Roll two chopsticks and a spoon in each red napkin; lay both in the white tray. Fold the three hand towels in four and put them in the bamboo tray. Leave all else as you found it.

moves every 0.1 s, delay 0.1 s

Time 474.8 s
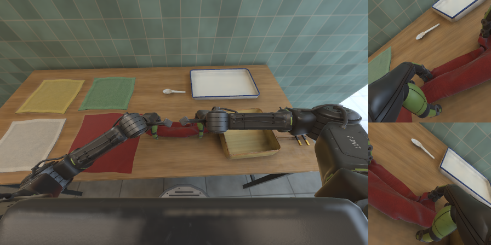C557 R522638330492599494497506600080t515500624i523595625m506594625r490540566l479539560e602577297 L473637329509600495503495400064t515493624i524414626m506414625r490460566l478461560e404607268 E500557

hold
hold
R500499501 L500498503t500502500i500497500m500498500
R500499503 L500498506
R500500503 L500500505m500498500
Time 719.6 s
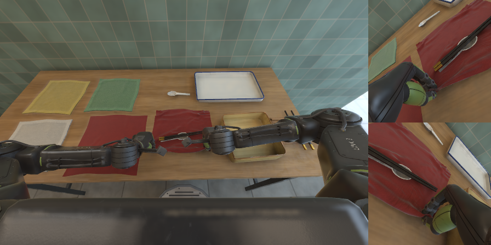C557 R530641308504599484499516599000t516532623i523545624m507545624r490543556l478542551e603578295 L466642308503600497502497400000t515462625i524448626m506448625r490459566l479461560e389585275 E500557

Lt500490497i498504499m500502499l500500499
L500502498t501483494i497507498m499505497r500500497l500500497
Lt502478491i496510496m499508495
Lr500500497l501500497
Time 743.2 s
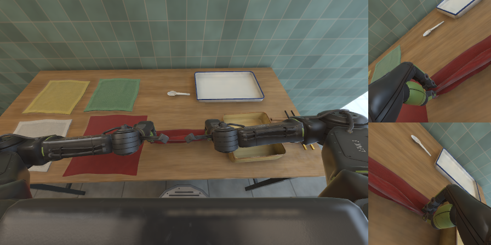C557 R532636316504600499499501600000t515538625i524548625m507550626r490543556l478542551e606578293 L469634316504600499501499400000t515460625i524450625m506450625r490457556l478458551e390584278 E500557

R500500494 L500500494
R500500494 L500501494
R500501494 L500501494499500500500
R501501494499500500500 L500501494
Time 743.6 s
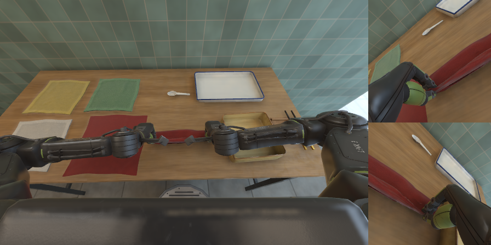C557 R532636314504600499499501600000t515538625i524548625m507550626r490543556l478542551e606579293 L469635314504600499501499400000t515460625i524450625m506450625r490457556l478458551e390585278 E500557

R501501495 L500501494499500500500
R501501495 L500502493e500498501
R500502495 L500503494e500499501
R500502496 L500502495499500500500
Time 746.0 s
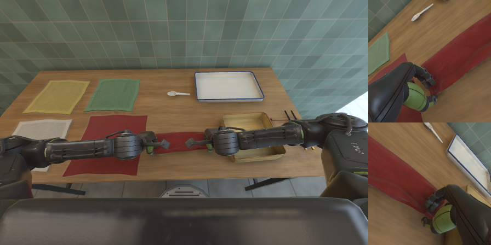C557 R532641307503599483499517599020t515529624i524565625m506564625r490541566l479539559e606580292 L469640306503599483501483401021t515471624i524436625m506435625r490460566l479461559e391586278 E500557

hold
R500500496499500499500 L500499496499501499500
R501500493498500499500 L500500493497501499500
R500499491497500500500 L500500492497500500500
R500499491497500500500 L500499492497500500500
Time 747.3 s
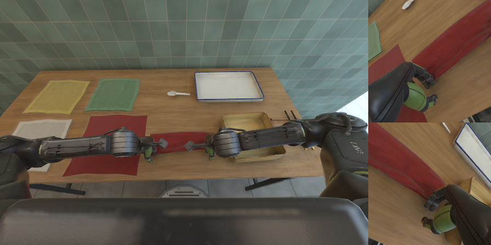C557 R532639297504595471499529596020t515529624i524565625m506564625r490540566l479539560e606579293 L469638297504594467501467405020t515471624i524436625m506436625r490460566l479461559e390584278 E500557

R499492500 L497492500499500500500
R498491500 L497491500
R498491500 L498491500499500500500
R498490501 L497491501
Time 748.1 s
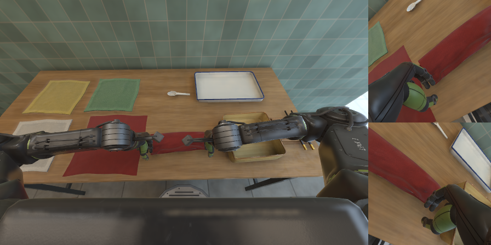C557 R530632299504595470499530595020t515529624i524565625m506564625r490540566l479539560e604577295 L466631298504594466501466406020t515471624i524436625m506436625r490460566l479461559e388580278 E500557

L499494501
R500498500
hold
hold
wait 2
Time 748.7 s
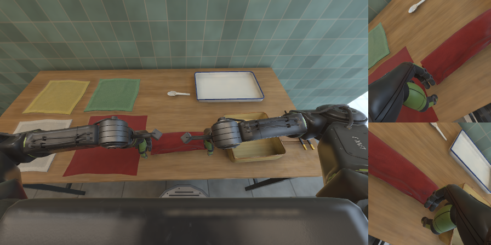C557 R529631300504595470499530595020t515529624i524565625m506564625r490540566l479539560e603576296 L465629299504594466501466406020t515471624i524436625m506436625r490460566l479461559e387579278 E500557

R495498502502500500500t500488500i500512500m500513500 L492496503501500500500
R489496505503501501500t500476500i500524500m500525500 L484493508503500500500
R486495507504501501500t500477500i500523500m500523500 L479491511504500500500
R485494508505500501500 L477490511504500500500
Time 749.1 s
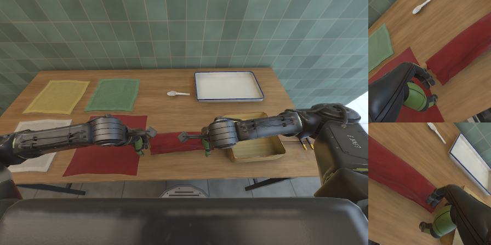C557 R525630302503597474499526597062t515509625i524586625m506586625r490540566l479539560e599577299 L460627302504595469500469405020t515471624i524436625m506436625r490460566l479461559e383575273 E500557

R484494508505500501500 L476489512504500501500
R483494508505500501500e483499511 L475489512505500501500
R483495509506500501500e482498511 L475489513505500501500
R484494509506500501500 L474489513505500500500
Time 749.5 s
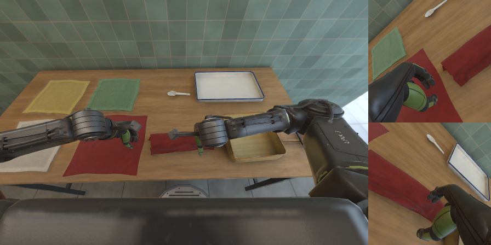C557 R519628306502598481499519598072t515503624i524590625m506590625r490540566l479539560e594576302 L450623307504597474501474403020t515471624i524436625m506436625r490460566l479461559e378568267 E500557

R484494508505500501500 L475488513505500500500
R484494508505500501500 L476489512504500501500
R484495508505500501500 L477489512504500501500
R485495508505500501500 L478490512504500500500
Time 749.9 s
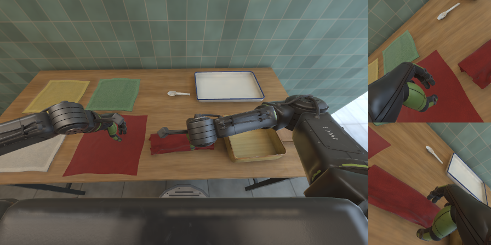C557 R511625311501599489499511599072t515503624i524590625m506590625r490540566l479539560e585576307 L438618314503598481501481402020t515471624i524436625m506436625r490460566l479461559e372559255 E500557

R487495507505500501500 L480491510504500500500
R489496506504500501500 L483491508504500501500
R494497503 L490494505
R499498500501500501500
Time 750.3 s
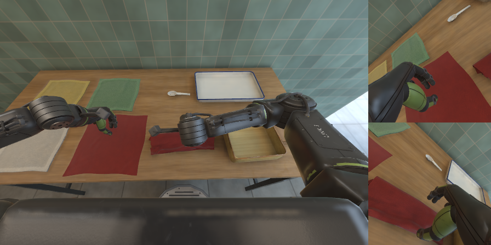C557 R506624314500600494499506600072t515503624i524590625m506590625r490540566l479539560e581576308 L431615318503599486501486401020t515471624i524436625m506436625r490460566l479461559e371556251 E500557

hold
hold
hold
hold
hold
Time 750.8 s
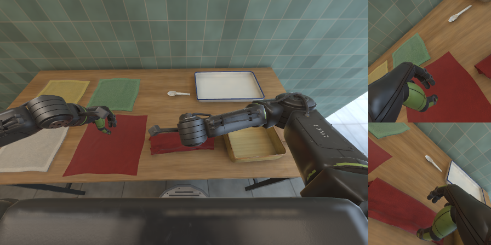C557 R506624314500600495499505600072t515503624i524590625m506590625r490540566l479539560e580577308 L430615319503599486501486401020t515471624i524436625m506436625r490460566l479461559e371556250 E500557

L502499498
hold
L502499499
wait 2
R500502505501500500500t500489500i500511500m500512500
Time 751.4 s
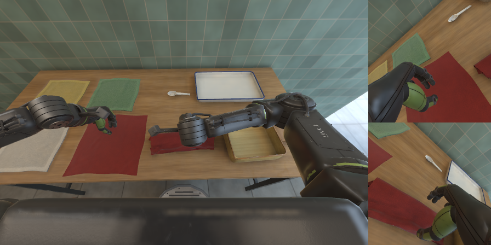C557 R506624314500600495499505600072t515503624i524590625m506590625r490540566l479539560e580577308 L431615318503599486501486401020t515471624i524436625m506436625r490460566l479461559e371556250 E500557

R498504510502500500500t500486499m500514500
R497505513503499500500
R497506514503499500500i500504500
R497507514503499500500e498498501
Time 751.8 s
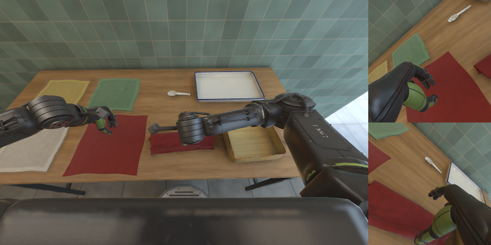C557 R505626318500600497498503600096t515491624i524601625m506603625r490540566l479539560e580577308 L431615318503599486501486401020t515471624i524436625m506436625r490460566l479461559e371556250 E500557

R497507515503499500500e498496502
R497506515503499500500e498499501
R497505514503499500500
R497505513503499501500
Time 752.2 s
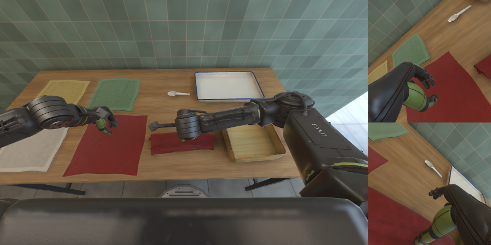C557 R503630325500600502497499600096t515490623i524604625m506604625r490540566l479539560e579576308 L431616318503599486501486401020t515471624i524436625m506436625r490460566l479461559e371556250 E500557

R497504511503499501500
R499502506
R500500501501500500500
hold
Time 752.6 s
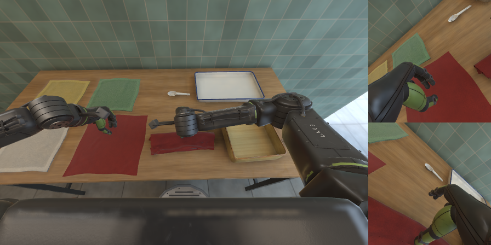C557 R502632331500600505495495600096t515490623i524604625m506604625r490540566l479539560e579577308 L431616318503599486501486401020t515471624i524436625m506436625r490460566l479461559e371556250 E500557

hold
hold
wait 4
R501501500
R500504501
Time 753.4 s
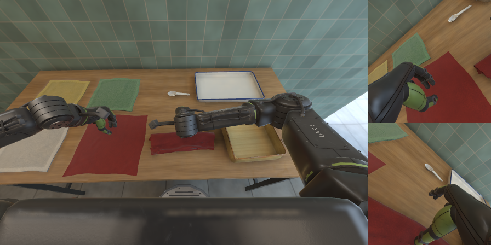C557 R501632331500600505496495600096t515490623i524604625m506604625r490540566l479539560e579577308 L431616318503599486501486401020t515471624i524436625m506436625r490460566l479461559e371556250 E500557

R500506501
R500506501
R500506500
R500506500
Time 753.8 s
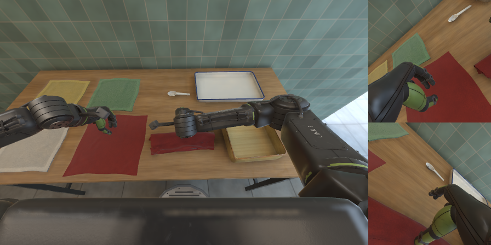C557 R501635331500600505496495600096t515490623i524604625m506604625r490540566l479539560e578578308 L431616318503599486501486401020t515471624i524436625m506436625r490460566l479461559e371556250 E500557

R500506499
R501506498
R501506497
R501506495
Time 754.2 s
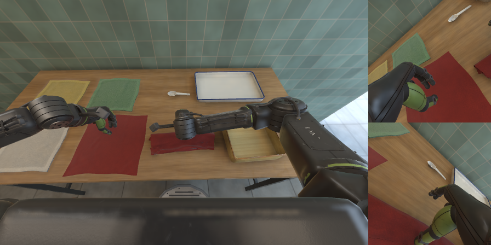C557 R501638331500600505496495600096t515490623i524604625m506604625r490540566l479539560e578580307 L431616318503599486501486401020t515471624i524436625m506436625r490460566l479461559e371556250 E500557

R501505493
R501503492e499500500
R501503491
R501502491
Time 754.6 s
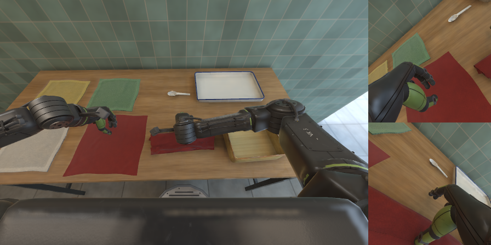C557 R501640328500600505496495600096t515490623i524604625m506604625r490540566l479539560e577582307 L431616318503599486501486401020t515471624i524436625m506436625r490460566l479461559e371556250 E500557

R501502491
R501502491
R501502491
R501501491
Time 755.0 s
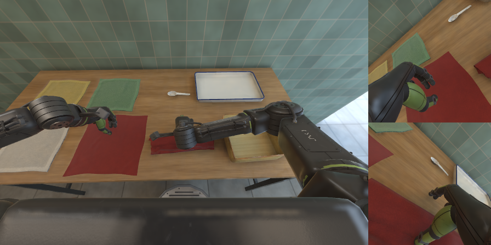C557 R501642325500600505496495600096t515490623i524604625m506604625r490540566l479539560e577583306 L431616318503599486501486401020t515471624i524436625m506436625r490460566l479461559e371556250 E500557

R501500491
R501499491
R501499491
R501499491
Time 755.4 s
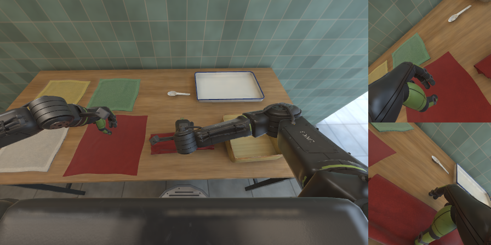C557 R501642321500600505496495600096t515490623i524604625m506604625r490540566l479539560e577585305 L431616318503599486501486401020t515471624i524436625m506436625r490460566l479461559e371556250 E500557

R501500491
R501500491
R501499492
R501499493e498499501
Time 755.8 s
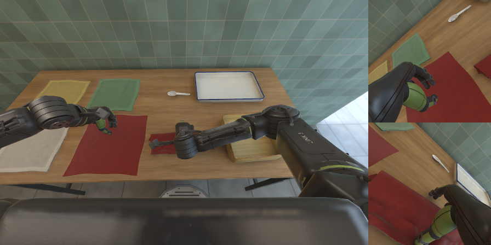C557 R501642318500600505496495600096t515490623i524604625m506604625r490540566l479539560e577586305 L431616318503599486501486401020t515471624i524436625m506436625r490460566l479461559e371556250 E500557

R501499493e498499502
R501499494
R501499496
hold
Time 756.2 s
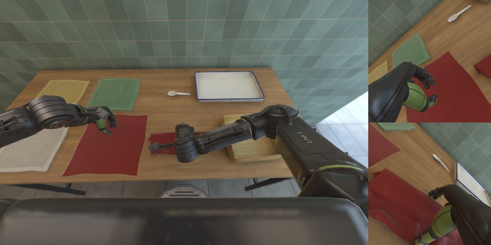C557 R501642315500600505496495600096t515490623i524604625m506604625r490540566l479539560e576586305 L431615318503599486501486401020t515471624i524436625m506436625r490460566l479461559e371556250 E500557

hold
R501495500499499501500
R501491500498499501500
R501489501498500500500
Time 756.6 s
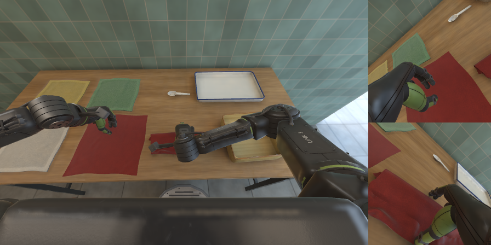C557 R501640315499600504495496600096t515490623i524604625m506604625r490540566l479539560e577585305 L431615318503599486501486401020t515471624i524436625m506436625r490460566l479461559e371556250 E500557

R501489502498500500500
R500492501
hold
hold
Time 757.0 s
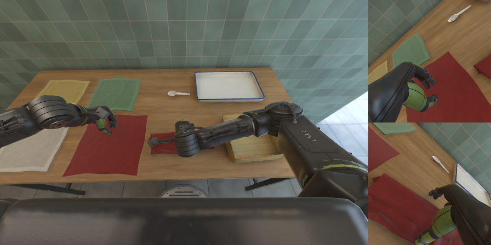C557 R501637316499600502495498600096t515490623i524604625m506604625r490540566l479539560e577584306 L431615318503599486501486401020t515471624i524436625m506436625r490460566l479461559e371556250 E500557

hold
hold
hold
R502500500
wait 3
R502498500499500500500t500515501i500487500m500488500
R502498501498499499500
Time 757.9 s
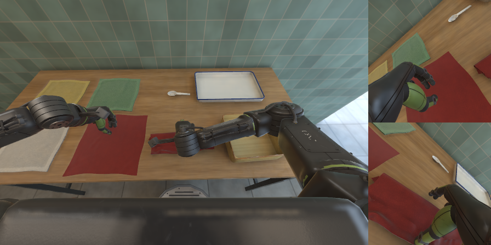C557 R501638316499600502495498600096t515490624i524603625m506603625r490540566l479539560e577584306 L431615318503599486501486401020t515471624i524436625m506436625r490460566l479461559e371556250 E500557

R502498502t500512500i500489500m500488500
R501499502t500502500i499500500m500498500
R501499502t500505500i499496500m500496500r500500499l500500499
R501499502i500496500m500495500r499500500l501500500
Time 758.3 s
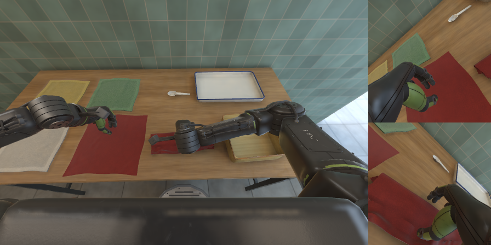C557 R502637317500600500494500600071t515504625i523591626m506591625r490540566l479539560e578583306 L431615318503599486501486401020t515471624i524436625m506436625r490460566l479461559e371556250 E500557

R501499502
Rm500499500
R501499501t500508500i500495500m500496500r500500499l500500499
R501499502t500502500i500499500m500498500r501500500l499500500
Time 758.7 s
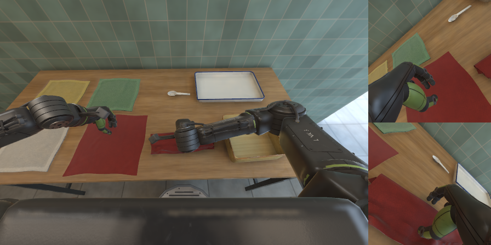C557 R502637318500600500494500600062t515509625i524586626m506586625r490540566l479539560e578582306 L431615318503599486501486401020t515471624i524436625m506436625r490460566l479461559e371556250 E500557

R501499502t501508499i500496500m500494499r500500498l500500499
R501499501t500496500i500501500m500501500r500500501l500500501
R501499501m500501500r500500501
R501499502
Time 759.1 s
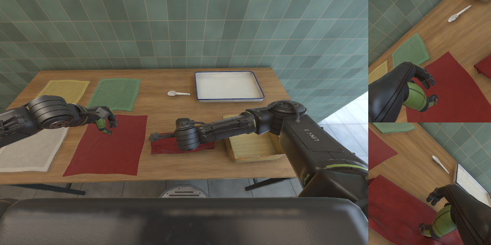C557 R502637319500600500494500600058t515511625i524584626m506584625r490540566l478539560e578582306 L431615318503599486501486401020t515471624i524436625m506436625r490460566l479461559e371556250 E500557

R500499502
R500499501
R501499500
hold
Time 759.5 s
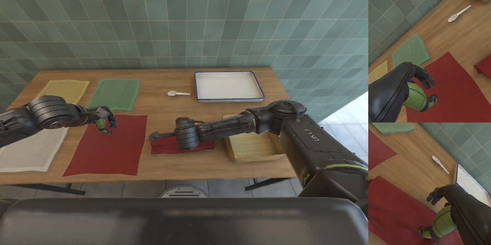C557 R502637320500600500494500600060t515509625i524584626m506584625r490540566l478539560e578582306 L431615318503599486501486401020t515471624i524436625m506436625r490460566l479461559e371556250 E500557

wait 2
R500500499
R500502499
R501504499
R501504499e499498501
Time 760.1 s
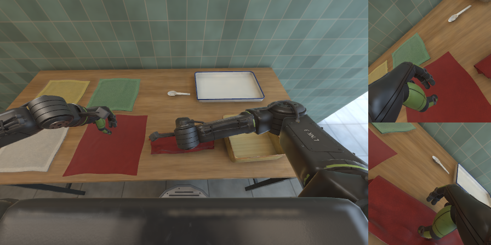C557 R502638320500600500494500600060t515509625i524584626m506584625r490540566l478539560e578583306 L431615318503599486501486401020t515471624i524436625m506436625r490460566l479461559e371556250 E500557

R501504499
R501504499
R501505499
R501505499
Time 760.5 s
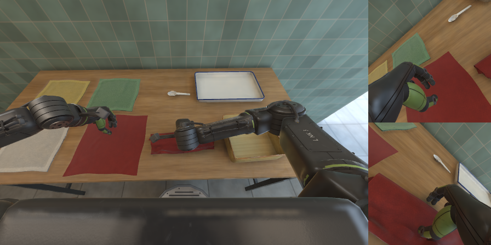C557 R502641320500600500494500600060t515509625i524584626m506584625r490540566l478539560e578582306 L431616318503599486501486401020t515471624i524436625m506436625r490460566l479461559e371556250 E500557

R501504499
R501503500
R501502500
hold
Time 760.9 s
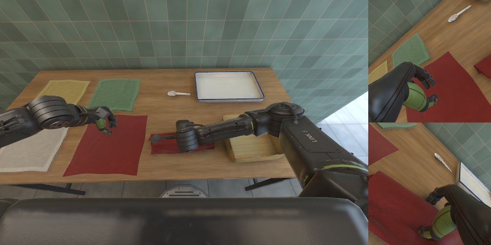C557 R502643321500600500494500600060t515509625i524584626m506584625r490540566l478539560e578584306 L431616318503599486501486401020t515471624i524436625m506436625r490460566l479461559e371556250 E500557

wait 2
Rt500504500i500495500m500495500
hold
R501499500t500505500i500495500m500495500
Rt500504500i500495500m500495500
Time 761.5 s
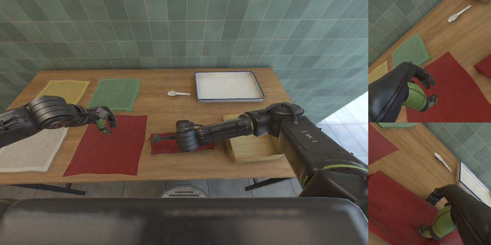C557 R502643320500600500494500600053t515512625i524581626m506580625r490540566l478539560e578584305 L431616318503599486501486401020t515471624i524436625m506436625r490460566l479461559e371556250 E500557

R501499500t500504500i500495500m500495500
R501499500t500504500i500495500m500495500
Rt500504500i500494500m500495500
R500499500t500505500i500494500m500495500
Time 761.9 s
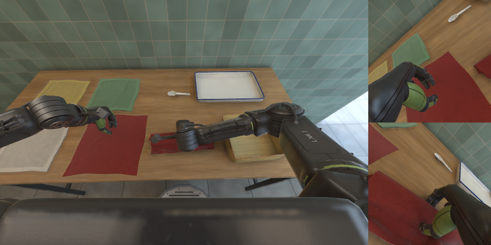C557 R502643321500600500494500600043t515517625i524575626m506574625r490540566l478539560e578584305 L431616318503599486501486401020t515471624i524436625m506436625r490460566l479461559e371556250 E500557

Rt500505500i500494500m500495500
Rt500505500i500494500m500495500
Rt500506500i500494500m500494500
Rt500504500i500493500m500497500
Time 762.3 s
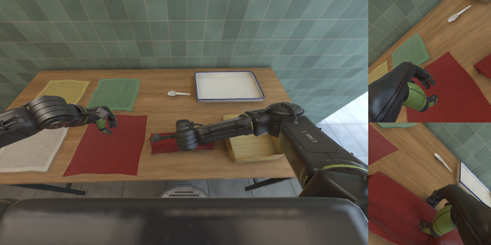C557 R502643321500600500494500600035t515519625i524568626m506570626r490540566l478539560e578584306 L431616318503599486501486401020t515471624i524436625m506436625r490460566l479461559e371556250 E500557

Rt500503499i500493499m500500499
Ri500491499m500500499
Ri499491499
Rt500504499i499497499
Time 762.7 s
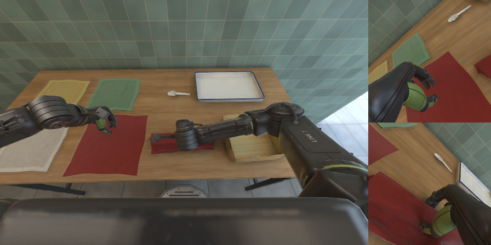C557 R501643321500600500494500600033t515518625i525563626m506569625r490540566l478539560e578584306 L431616318503599486501486401020t515471624i524436625m506436625r490460566l479461559e371556250 E500557

Rt501509499i498496498m500497499r500500499l501500499
Rt501509499r500500497l501500497
hold
Ri500498500m500498500r500500497l500500497
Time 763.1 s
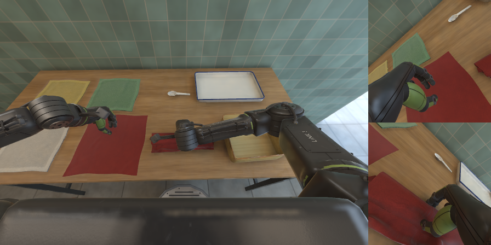C557 R501643321500600500494500600023t515525624i523558625m506567625r490540565l479539559e578584306 L431616318503599486501486401020t515471624i524436625m506436625r490460566l479461559e371556250 E500557

Rt500503500r500500497
R501497499t500504500i500498500m500497500r500500497l500501498
R501494499i501496500m500496500r500500504l500500504
R501493500500500501500t499505500m500495500
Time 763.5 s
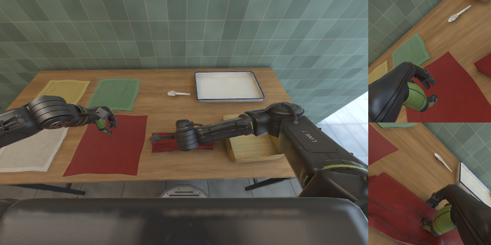C557 R501643321500600500494500600020t516527624i523557625m506566625r490540561l479539555e578584306 L431616318503599486501486401020t515471624i524436625m506436625r490460566l479461559e371556250 E500557

R501492500t500506500i500495500m500495500
R501492499t500506500i499494500m500495500
R501492499t500506500i499494500m500495500
R501492499t500506500i499493498m500495500
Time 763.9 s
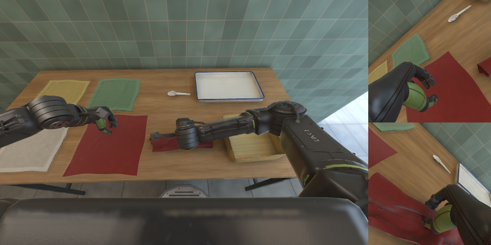C557 R502640321499600500494500600012t515531625i524554626m506560625r490540566l478539560e579583306 L431616318503599486501486401020t515471624i524436625m506436625r490460566l479461559e371556250 E500557

R501492499t500506500m500495500
R501492499t500508499m500495500
R501492499t501504499i500501500m500494500
R501494499m500493499
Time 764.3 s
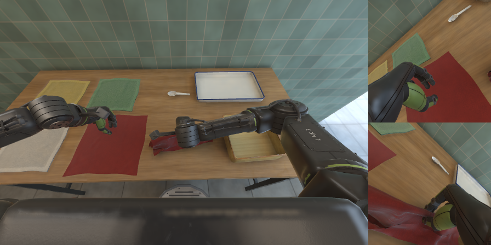C557 R502636321499600500494500600004t513532626i523547625m506555626r490540566l478539560e579581307 L431616318503599486501486401020t515471624i524436625m506436625r490460566l479461559e371556250 E500557

Rm500493499
Rt502510498i500499500m500497498l500500499
Rt502516496i499497499m499496497r500500498l501500498
Rt502519495i499495498m499495496r500500497l501500497
